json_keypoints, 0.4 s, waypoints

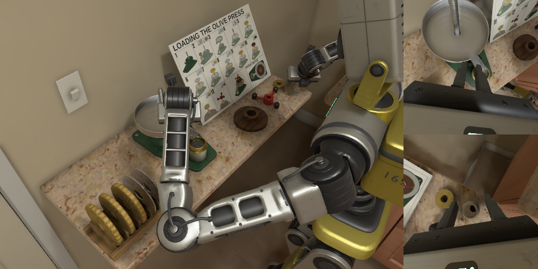R 314 -423 32, 28 -46 -84, -86 -52 0, 58. L 484 114 163, 35 -42 -84, -79 -61 -2, 19. Base. Camera 35 668 827, 39 -58 -71, -83 -55 -1
{"right": {"points": [280.7, -367.1, 133.2, 347.9, -402.7, 32.4, 281.0, -443.2, 32.4]}, "left": {"points": [442.3, 165.2, 263.8, 468.5, 102.3, 163.1, 499.4, 126.4, 163.7]}, "base": [0.0, 0.0, 0.000]}

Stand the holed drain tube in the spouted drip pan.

{"right": {"points": [280.7, -367.4, 130.3, 323.2, -417.8, 29.6, 305.7, -428.5, 29.6]}, "left": {"points": [408.4, 245.4, 279.5, 447.8, 189.9, 178.1, 474.4, 227.6, 178.3]}}
